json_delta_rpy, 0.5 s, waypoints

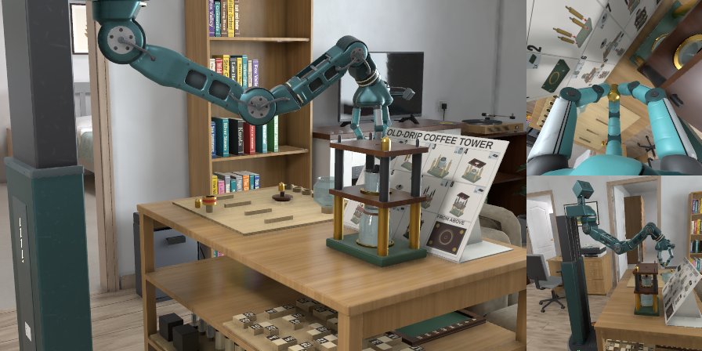R 646 -235 1063, 6 0 -100, -100 -7 -6, 13, tips 0 -15 151, 13 7 151, -13 7 151. Base. Camera -503 -1444 1273, 55 82 -18, 83 -56 -1

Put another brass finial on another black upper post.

{"arm": {"position": {"x": -43.6, "y": -166.5, "z": 64.4}, "rotation": {"roll": 0.0, "pitch": 0.5, "yaw": -20.1}, "grip": 0.00, "thumb": {"thumb_x": 0.0, "thumb_y": 14.1, "thumb_z": -7.5}, "index": {"index_x": -18.8, "index_y": -10.3, "index_z": -12.1}, "middle": {"middle_x": 18.9, "middle_y": -10.9, "middle_z": -12.5}}}
